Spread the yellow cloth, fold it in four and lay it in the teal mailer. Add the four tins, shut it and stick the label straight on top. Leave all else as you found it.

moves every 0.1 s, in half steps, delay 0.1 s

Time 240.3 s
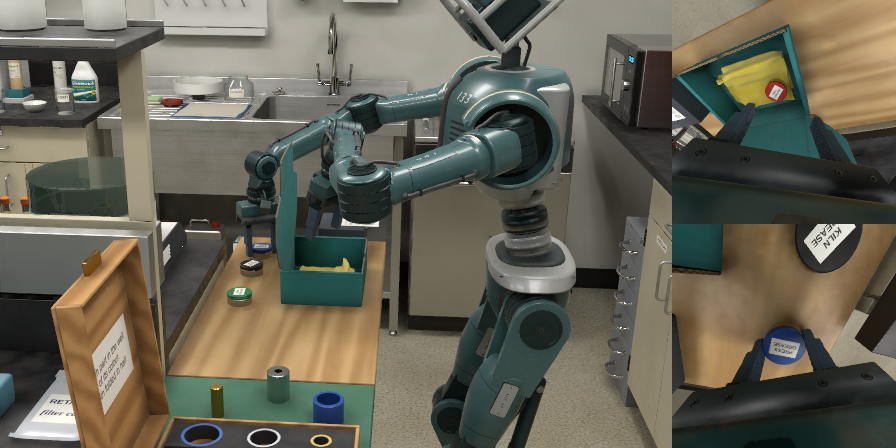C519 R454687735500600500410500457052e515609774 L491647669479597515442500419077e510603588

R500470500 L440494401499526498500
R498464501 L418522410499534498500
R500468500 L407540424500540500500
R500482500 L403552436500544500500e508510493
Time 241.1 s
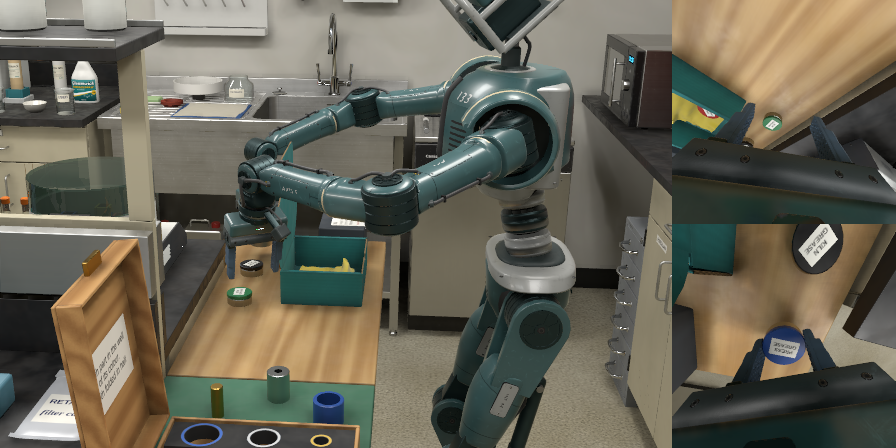C519 R454680735500600500409500457052e515605776 L455660637491597524407500464077e520603576

L440556575501552502500
L473542609499544503500
L502528621499532503500
L515524600499522503500e473508567
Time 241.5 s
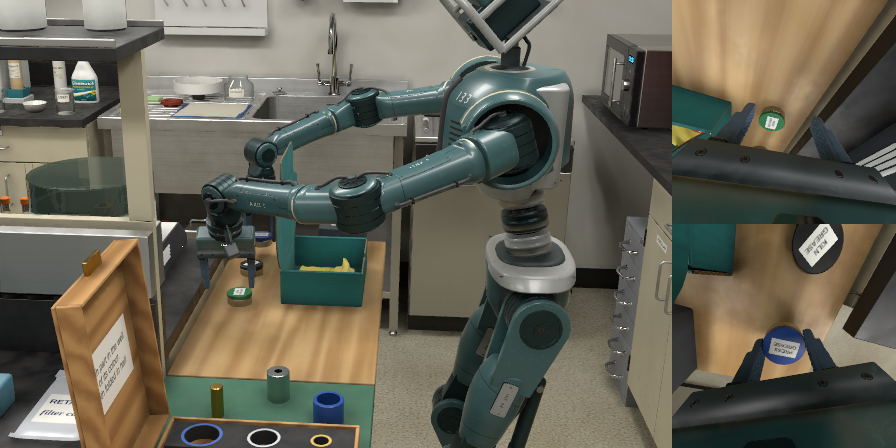C519 R454680735500600500410500457052e515605776 L445671655500597526400500499077e508610596

L516524571498516501500
L509514537500508500500
hold
L501500502
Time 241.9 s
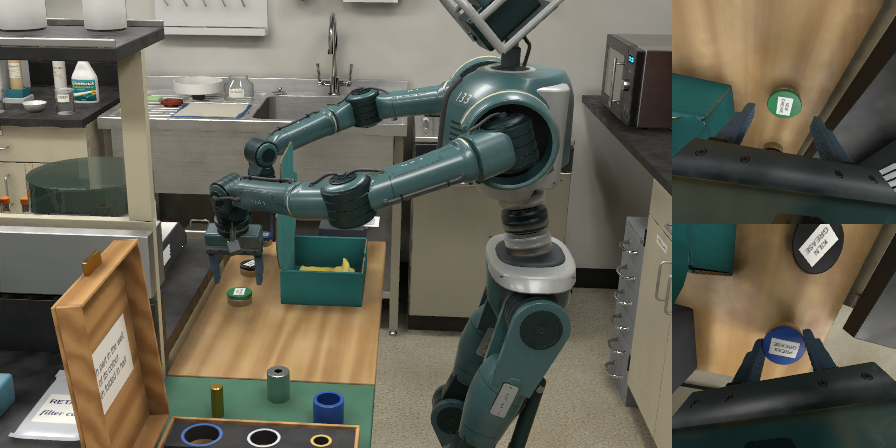C519 R454680735500600500410500457052e515605776 L447675667502597525400500508077e504611607

hold
R501496504
R509474516500494500500
R520448531500488500500e518466543
R536426548500486500500e532454563
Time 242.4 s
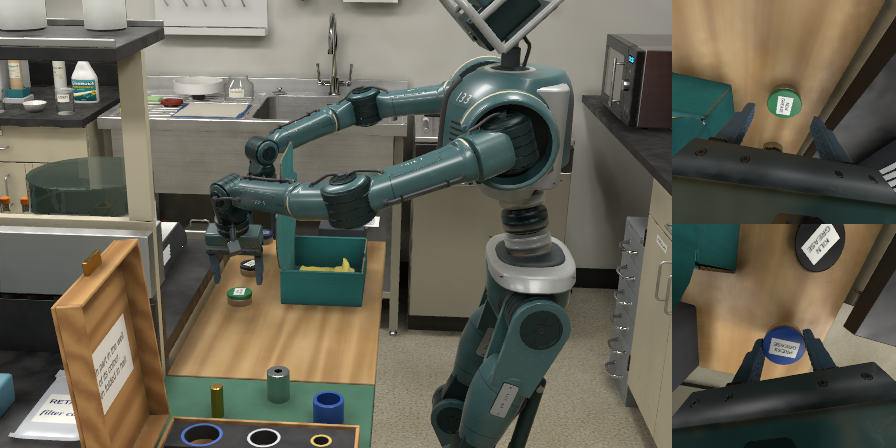C519 R455677737500600500410500456052e516604779 L447675667502597526400500508077e504612607

R550414560500486500500e547456576
R561410561499488498500e555454575
R570412551499488498500
R584416526501488497500
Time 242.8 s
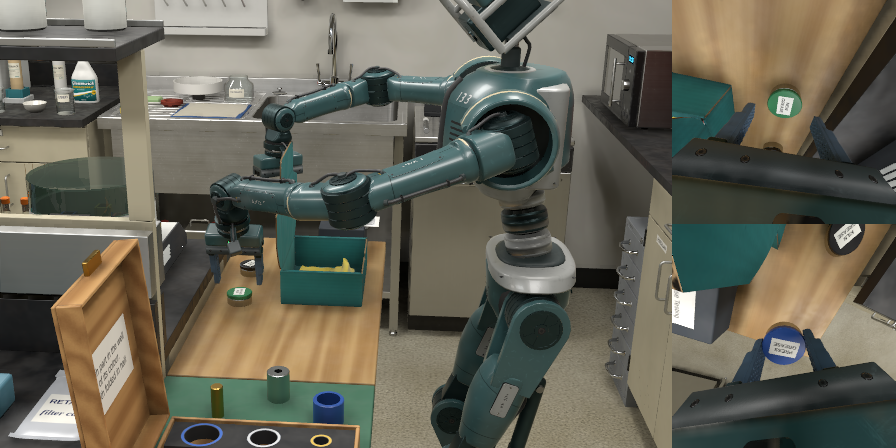C519 R465660749499600500415499447052e525594794 L447675668502597526400500508077e504612607

R593426496502486499500
R594446458500486500500
R589466428499486498500
R580484406499486496500e477484480
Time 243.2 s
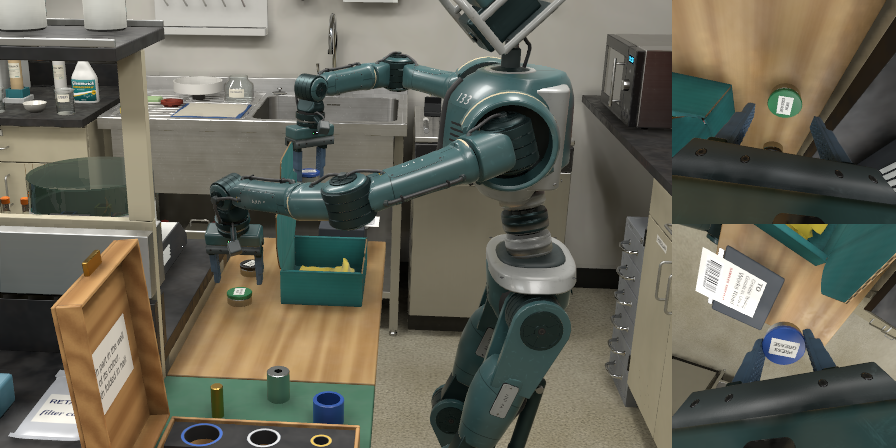C519 R484644749499600500421499439052e536588804 L447675668502597526400500508077e504612607

R569500393499486498500
R557516386499486498500
R544532386499486498500
R524550390499484498500
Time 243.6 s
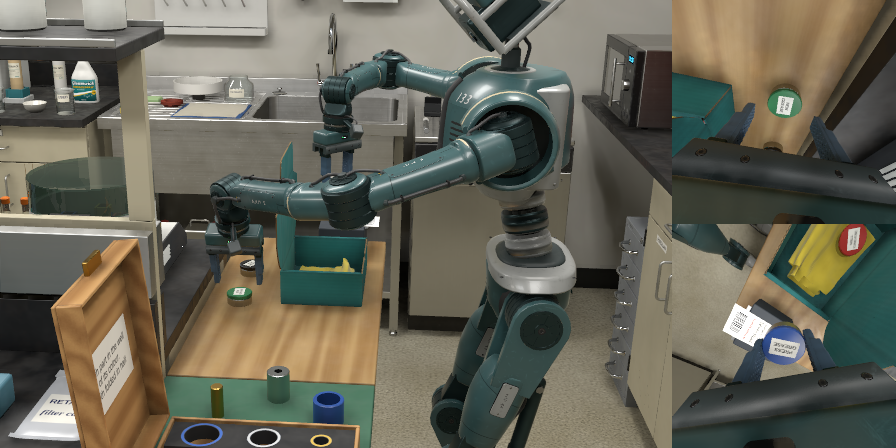C519 R500643727500600500428500431052e528586797 L447675667502597526400500508077e504612607

R506568400500484500500
R491588419498484501500
R483600440498486501500e470552438
R485598465498490501500e485548459
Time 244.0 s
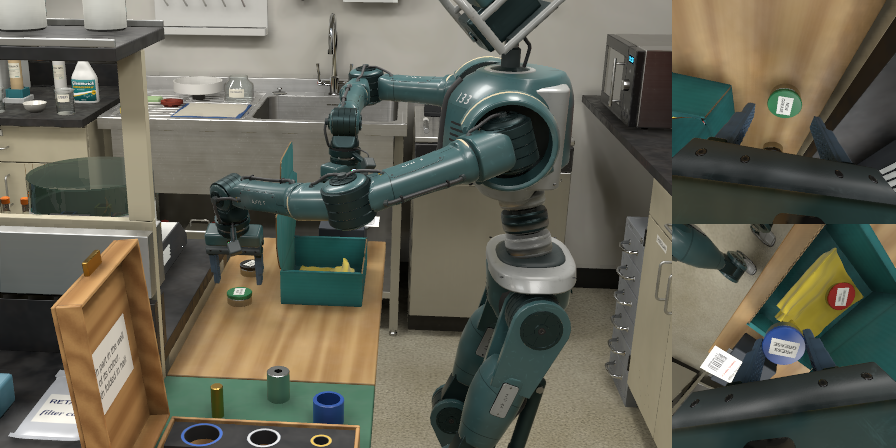C519 R503658705500600501437501422052e515594779 L447675667502597526400500508077e504612607

R489586485500492500500e494544475
R492568496e498532488
R496550499499498503500
R498542501
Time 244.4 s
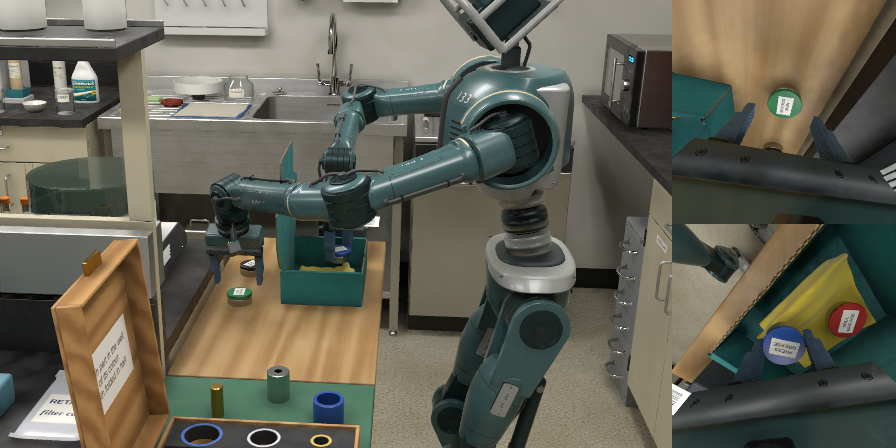C519 R500677700501600501442501419052e513603772 L447675668502597526400500508077e504612607

R499538503500500500511
R501524502
hold
R500500500
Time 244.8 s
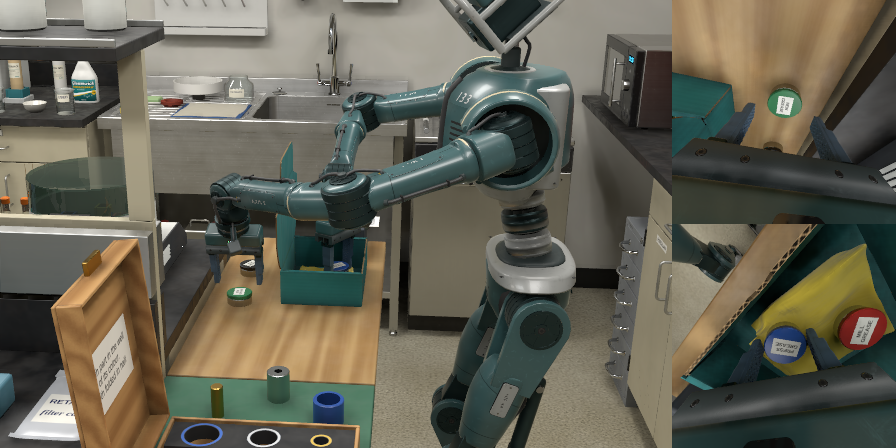C519 R500684700500600500442500418063e513607772 L447675667502597526400500508077e504612607

hold
hold
hold
R500488500 L502522508500502500500
R500474500 L502542514
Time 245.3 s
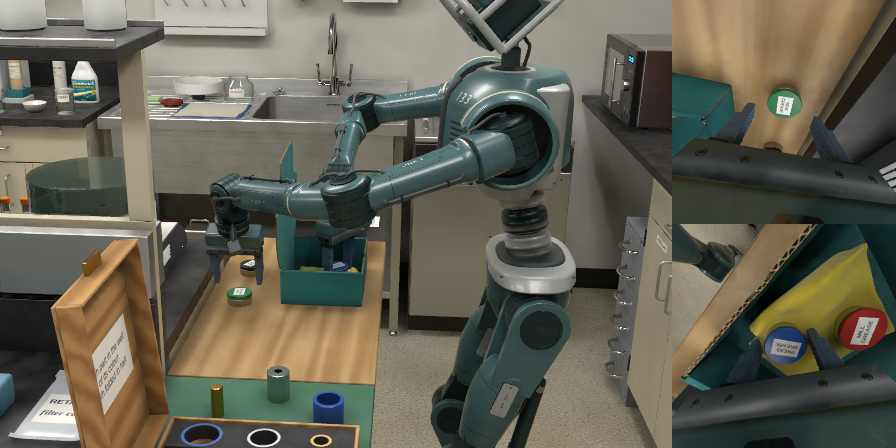C519 R500684700500600500442500418063e513607772 L447675667502597526400500508077e504612607

R500456500 L502546512
R500442500500500500515 L499538504500500500462
R499434498497504499500 L500524500
R497426499495510497500
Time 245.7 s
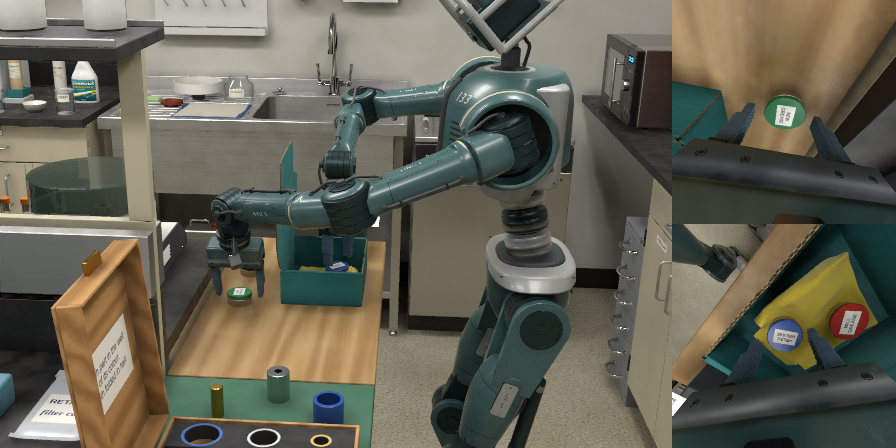C519 R500675700500600500442500418068e513603773 L447684670503597526400500509075e504616611

R495406497492518496500 L500500500
R491386497490522495500e504446520
R488378495487524493500e508444518 Le499496498
R486376496486526494500e509450516 L500498500
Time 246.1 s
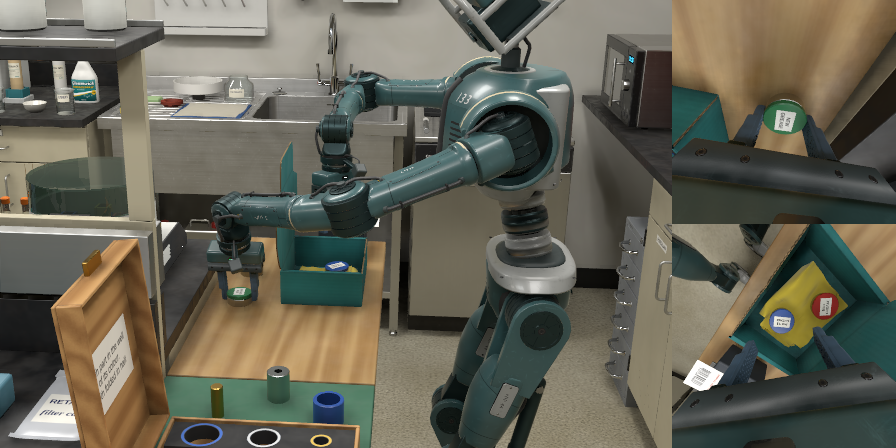C519 R499655700502600494433497426078e513594777 L447685670502597526400500509052e504617611

R480376496486528494500e507452510 L498484501
R478378496485530492500e509452510 L500474500
R472378496485532492500 L499464498
R463382497482534491500 L502468499
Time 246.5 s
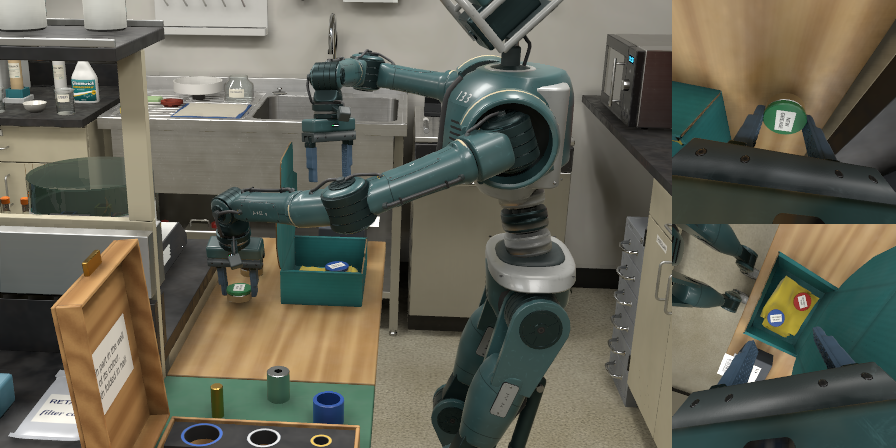C519 R495627699504598482418494443078e516582780 L447682670502597526400500509052e504614610

R451386497481536491500 L500480500
R436398497478540490500
R411426498477546488500e497478484
R390462503476550489500e492492482
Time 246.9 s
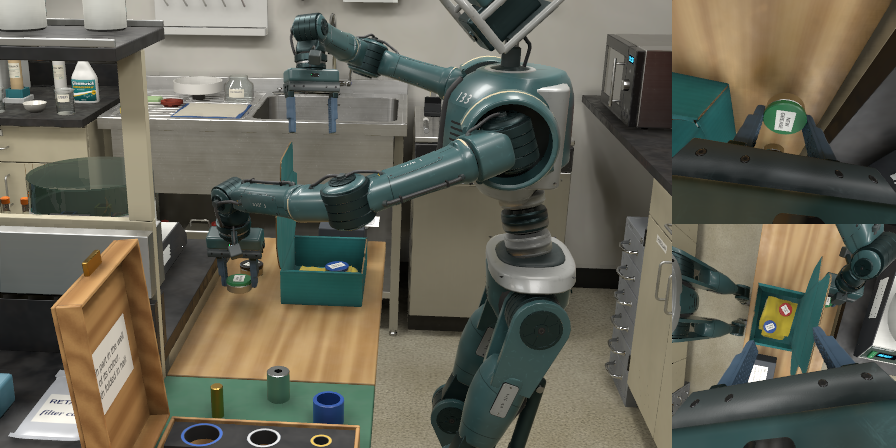C519 R484602698504594467405493470078e516575778 L447678670502597526400500509052e504613609

R387510506479544492500e489516485
R392554511483534493500
R407586512488524495500
R424604513496514499500
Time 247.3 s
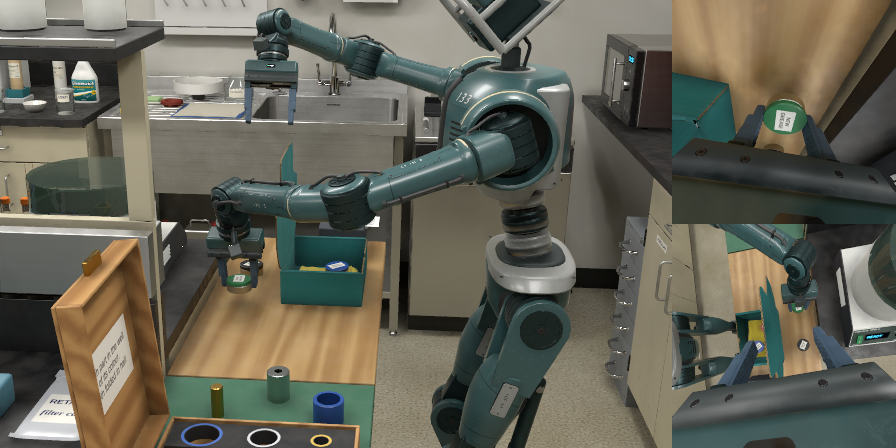C519 R460602699498588452400499503078e514577774 L447678670502597526400500509052e504613609

R443616513
R461624514e494556494
R476628516501500502500e501554504
R488626516e504558507
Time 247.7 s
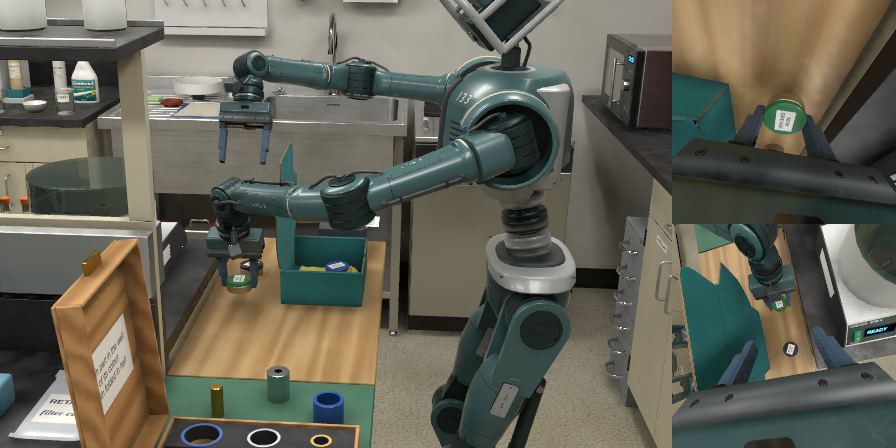C519 R447626702496587450400501509078e511589771 L447678669502597526400500509052e504613609

R499626517e507562508
R507626517e512560511
R511622515e513558508
R515616514e514554506
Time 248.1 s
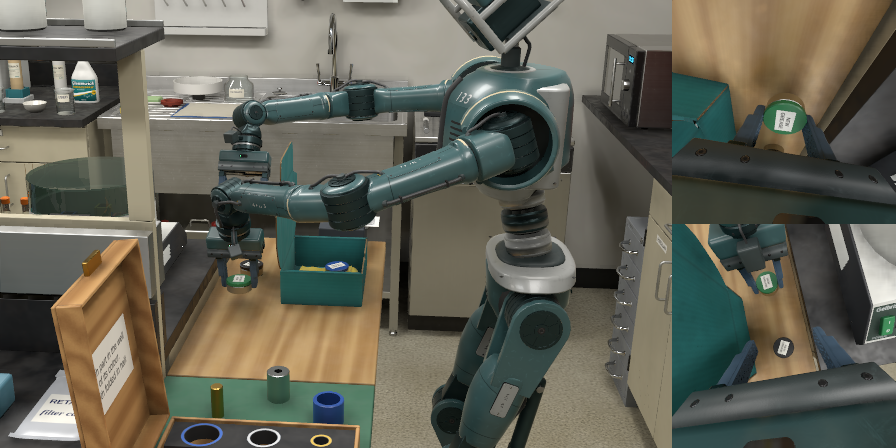C519 R447654705496587450400500508078e513602773 L447678670502597526400500509052e504613609

R514594510
R510568505
R505534503
R503510501
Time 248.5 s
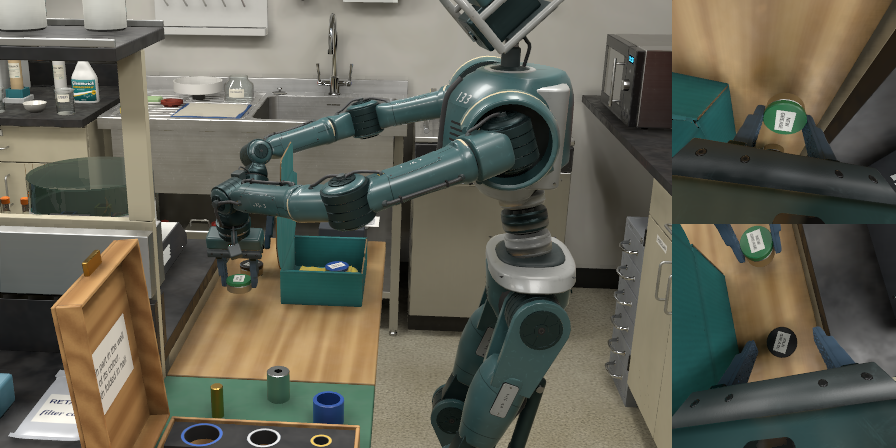C519 R449675707496586450400500508078e515613773 L447678670502597526400500509052e504613609

hold
hold
L484486476500494500500
L471472446500486500500
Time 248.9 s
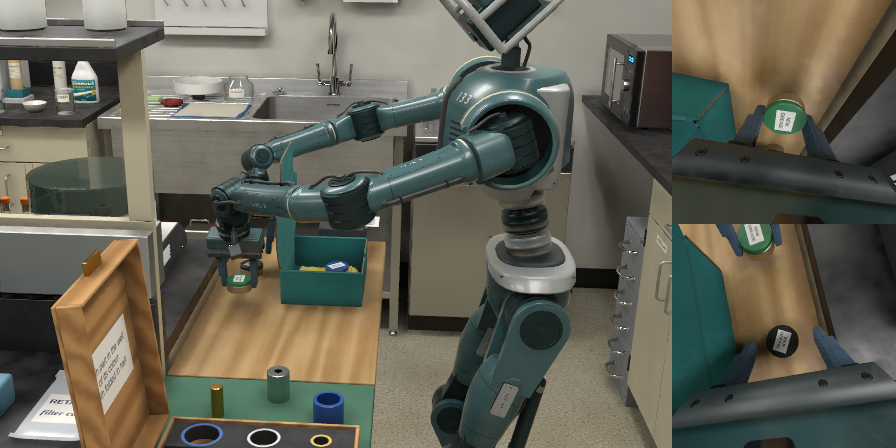C519 R450676708496587450400500508078e516613773 L447678669502597526400500509052e504613609

L475466413500476500500
L493468395500470500500
L533462404500472500500
L575460426500476500500e557476388
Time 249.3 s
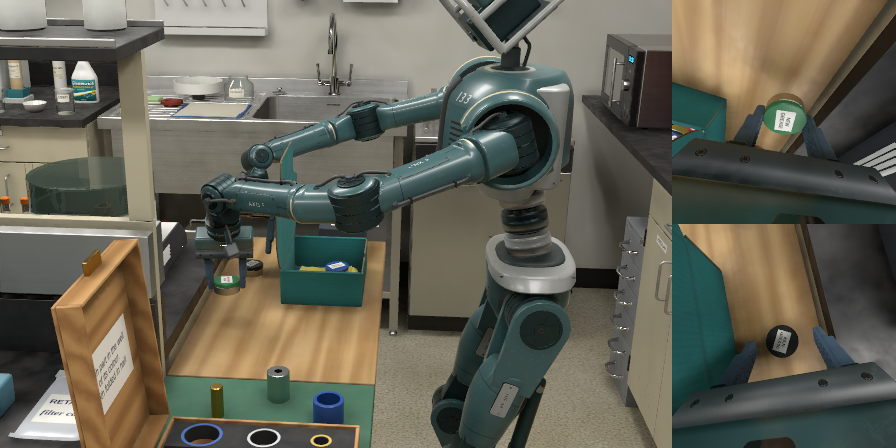C519 R450676707496587450400500508078e516613773 L444670649497597526401500490052e507610597

L602458451500478500500e567472393
L615458472499482498500e569478412
L622462493499484498500e564480430
L623464510501484497500e556480445
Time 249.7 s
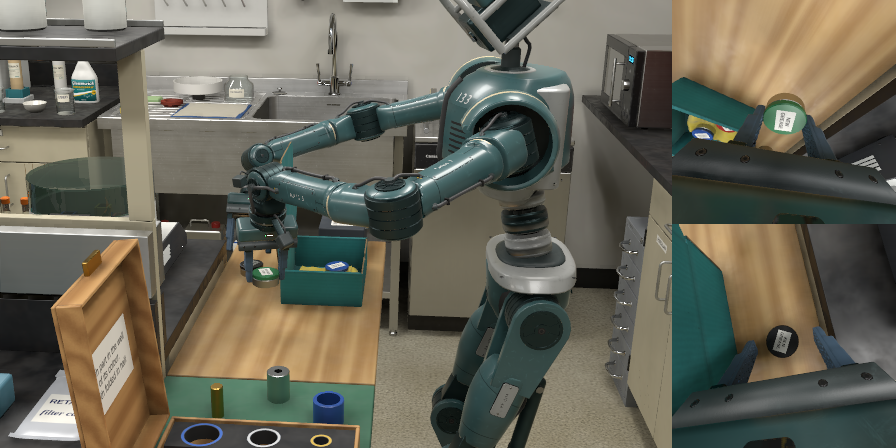C519 R450676707496587450400500508078e516613773 L467661640492597525403499474052e521605575

L618466528501480497500e537482465
L611468547499478498500
L592476574499474498500
L566484599501468497500
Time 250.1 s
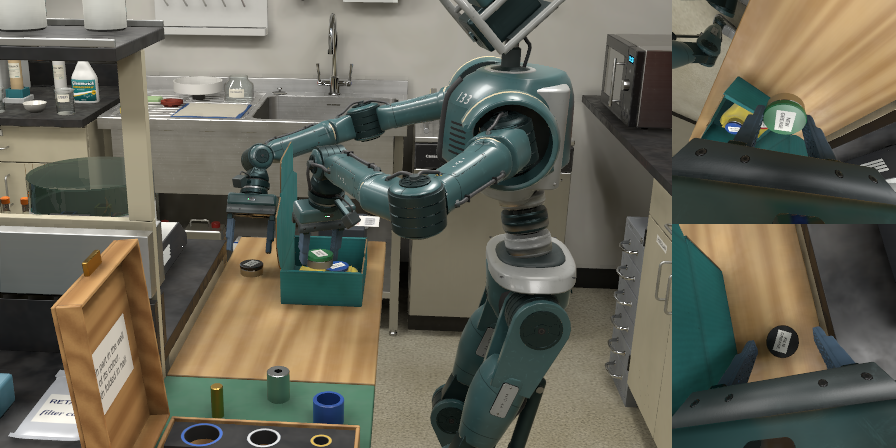C519 R450676707496587450400500508078e516613773 L492654648489597523409499459052e530601566

L532498616502466499500
L502510621500464500500
L479520622500466500500
L465530618502468499500
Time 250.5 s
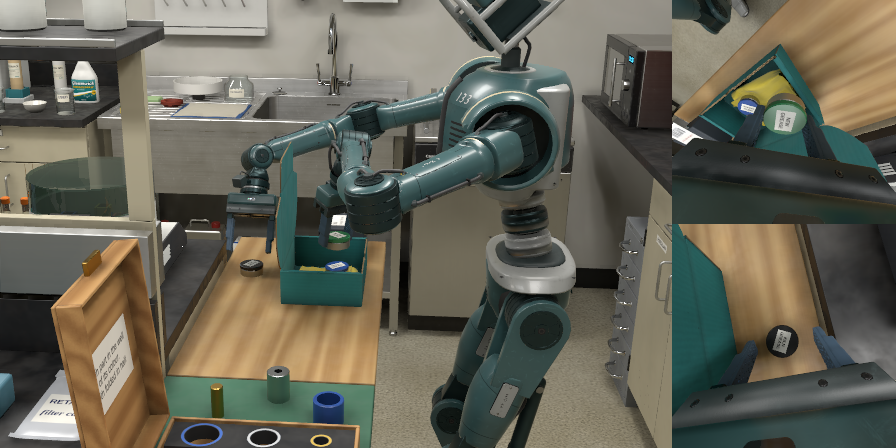C519 R450676707496587450400500508078e516613773 L496654673484597519423500436052e514606584

L457544610502470499500e457526618
L454556602501472502500e471526610
L462566579501480502500
L472572553502486499500
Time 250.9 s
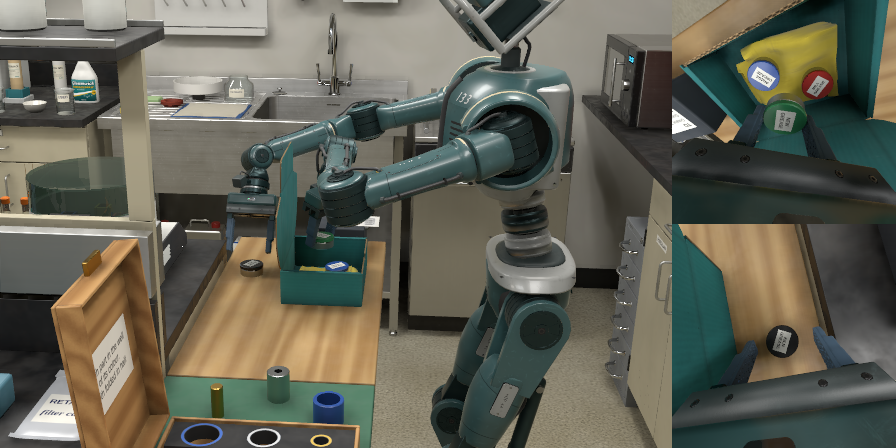C519 R450676708496587450400500508078e516613773 L487665697480597515439500421052e503612611

L483564526502492499500
L492554509
L498546501
L499540498501500502511
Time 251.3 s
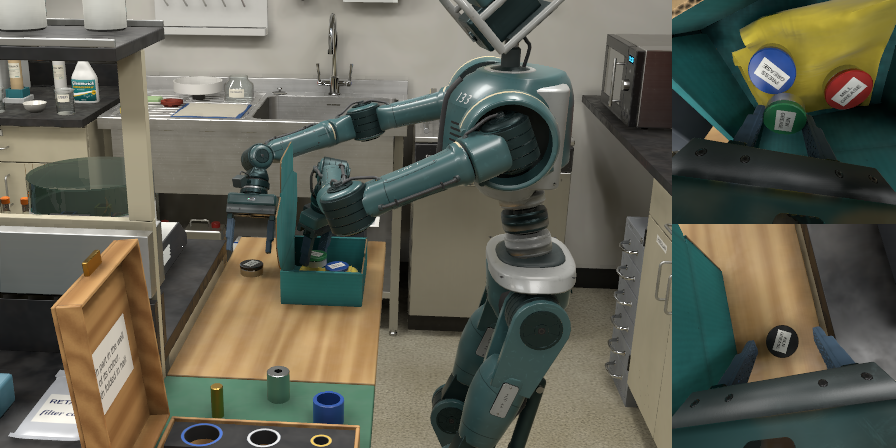C519 R450676707496587450400500508078e516613773 L484678702479597515442500418052e504619619

L501528496
L499512498500500500500
hold
hold
